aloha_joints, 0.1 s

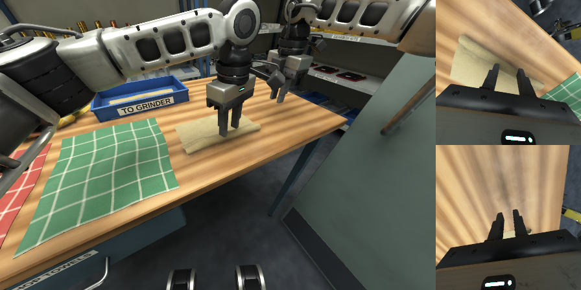R joints 114 28 -109 61 -69 94 -83, 558 -216 916, 0 0 -100, -91 -41 0, 21. L joints 100 3 -82 79 98 -101 -58, 428 -49 896, 0 1 -100, -71 70 0, 38. Torso joints 242. Base. Head -3 43. Camera 123 -4 1120, 73 -4 -68, -5 -100 0
[1.744, 0.061, -1.427, 1.374, 1.710, -1.759, -1.012, 0.35, 1.981, 0.489, -1.897, 1.071, -1.198, 1.639, -1.454, 0.19, 0.242, 0.000, 0.000, 0.000, -0.050, 0.751]

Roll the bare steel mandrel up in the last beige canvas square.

[1.741, 0.058, -1.422, 1.422, 1.716, -1.754, -0.961, 0.35, 1.981, 0.489, -1.897, 1.071, -1.198, 1.639, -1.454, 0.19, 0.242, 0.000, 0.000, 0.000, -0.047, 0.751]
